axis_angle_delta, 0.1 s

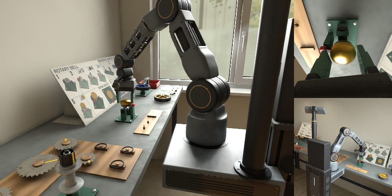R 449 -196 921, 1 0 -100, 99 15 1, 58. Base. Camera 93 678 1206, 26 -92 -28, -96 -27 -2

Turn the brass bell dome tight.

position: 0.0 0.0 0.0; rotation: -0.02 0.00 1.00 29.0
